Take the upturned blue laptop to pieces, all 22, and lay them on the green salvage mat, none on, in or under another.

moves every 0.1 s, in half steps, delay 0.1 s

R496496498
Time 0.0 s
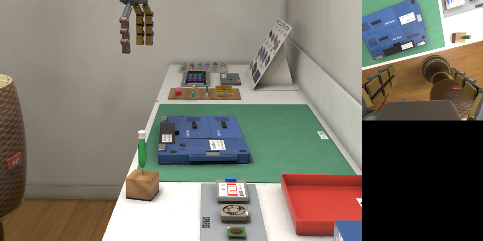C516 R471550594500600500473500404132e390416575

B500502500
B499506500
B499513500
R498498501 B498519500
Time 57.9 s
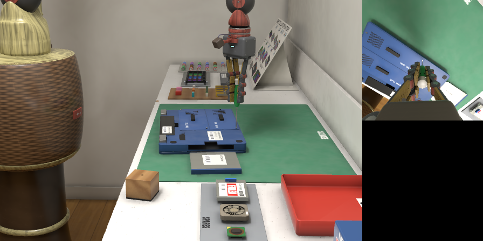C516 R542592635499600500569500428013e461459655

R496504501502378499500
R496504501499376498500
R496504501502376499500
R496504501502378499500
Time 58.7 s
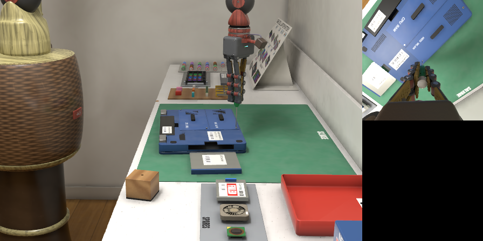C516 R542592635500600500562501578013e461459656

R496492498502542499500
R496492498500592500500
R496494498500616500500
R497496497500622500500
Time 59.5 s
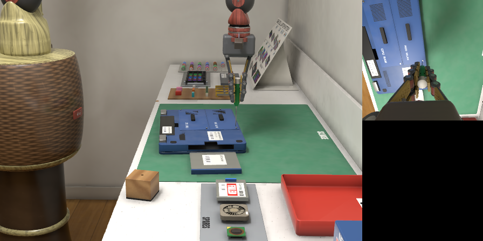C516 R542592635499600500598500481013e460458656

R496496498500624500500
R496496498500624500500
R496498498500624500500
R496498498500622500500
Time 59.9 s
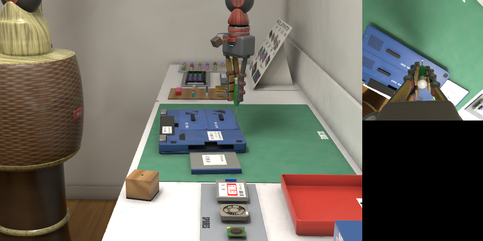C516 R542592635500600500547500412013e460458655

R497496500500622500500
R497496500500624500500
R497496500500624500500
R494496500500622500500
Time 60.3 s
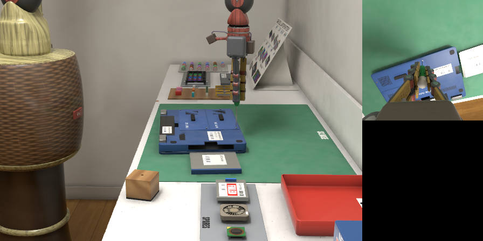C516 R542592635500600500461500408013e460458655

R494496500500622500500
R497496500500624500500
R498498501500624500500
R498500501500620500500
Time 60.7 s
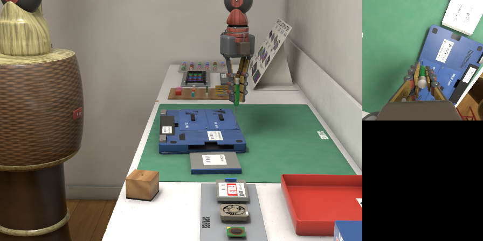C516 R542592635500600500404500472013e460457656

R497504500500606500500
R499504498500588500500
R497504500500552500500
hold
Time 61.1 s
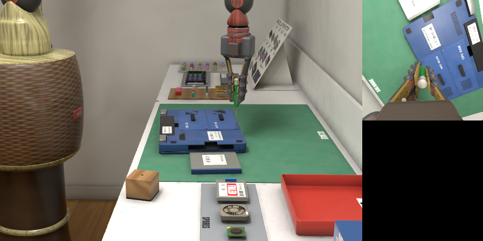C516 R542592635500600500411500547013e460458656

R496504498
R496504498500500500500
hold
hold
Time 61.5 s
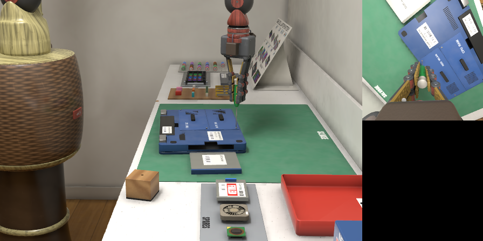C516 R542592635500600500416500554013e460458656

R496504498500450500500
R495504497500402500500
R496504495502380499500
R496504495502380499500
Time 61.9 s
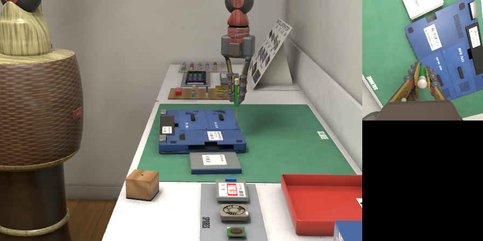C516 R542592635500600500403500524013e461458656

R497504497499378498500
R497504497499378498500
R497504497499378498500
R497504497502378499500
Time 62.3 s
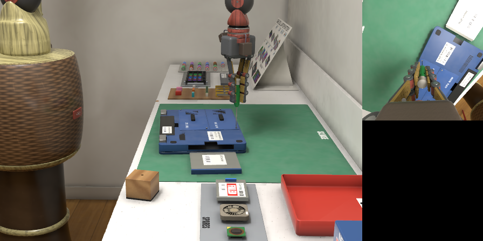C516 R542592635500600500418500443013e461458655

R499504498502378499500
R497504500502378499500
R497504500499378498500
R497504500502376499500
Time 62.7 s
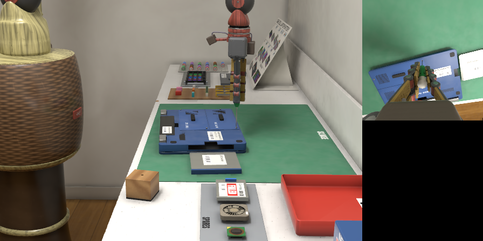C516 R542592634500600500490500401013e461459655

R497504500500376500500
R497504500500378500500
R497504500502378499500
R496504501502378499500
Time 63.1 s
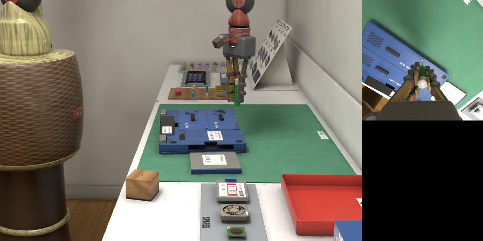C516 R542592634500600500569500428013e461459655

R496504501500378500500
R496504501500378500500
R496504501500378500500
R494504500500378500500
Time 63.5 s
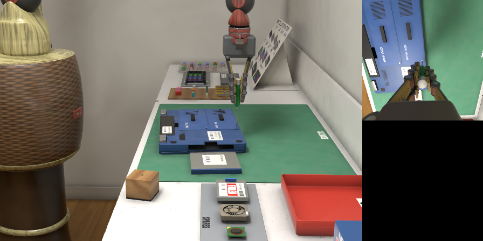C516 R543592635500600500600500506013e461459655

R494504500500378500500
R494504500500384500500
R494504500500424500500
hold
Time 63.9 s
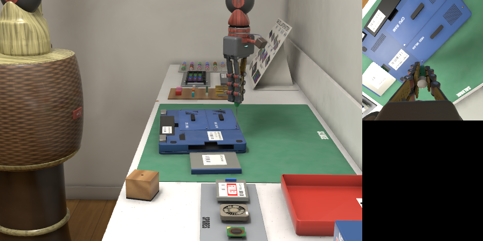C516 R542592635500600500562500578013e461458656

hold
R496504498500498500500
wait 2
R496492498
R496480501500506500500
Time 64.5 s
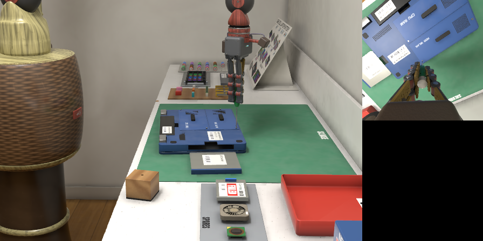C516 R542592635500600500551500586013e461458656

R495474512500538500500
R493476525500574500500
R491484535500598500500
R490490538500610500500
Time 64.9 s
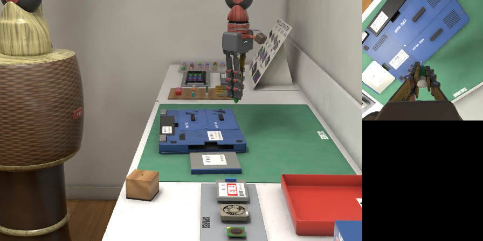C516 R542589637500600500572500569013e459456657

R490492540500616500500
R490492540501620502500
R489494542501620502500
R490494540500620500500
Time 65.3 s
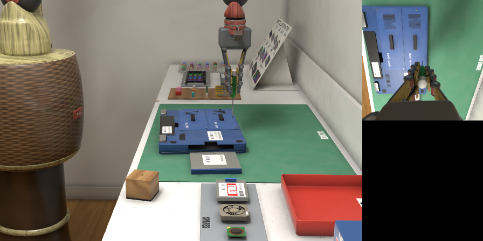C516 R540587646500600500600500494013e458453662

R491494542500620500500
R491494542500622500500
R490496543501622502500
R490496540500622500500
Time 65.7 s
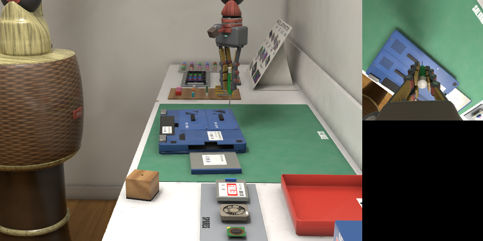C516 R539587655500600500560500420013e457451666

R490496540500620500500
R490494540500620500500
R489496542501620502500
R489496542500622500500
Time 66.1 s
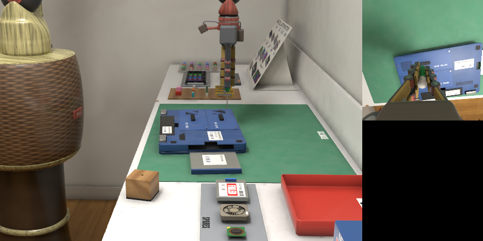C516 R538587664500600500477500403013e456450671

R490498540500622500500
R491496542500620500500
R491498542500620500500
R490496543500622500500
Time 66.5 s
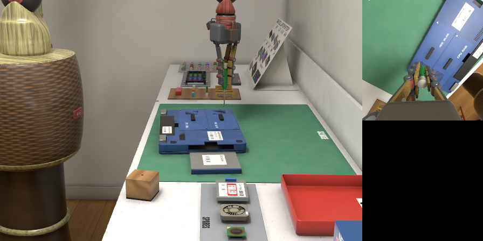C516 R536587673500600500411500455013e455449675

R489498542502622499500
R490496540502620499500
R492498539500616500500
R492498536500608500500
